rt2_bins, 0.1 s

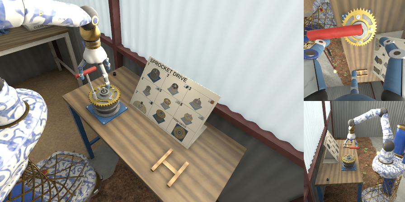R 268 -330 266, 1 -1 -100, 30 -95 1, 132, tips 0 -73 147, 64 37 147, -65 37 147. Base. Camera -305 -621 756, 69 6 -72, 15 -99 7

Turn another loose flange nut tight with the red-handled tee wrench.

0 139 126 128 128 128 132 16 128 128 128 128 128 128 128 128 128 128 128 128
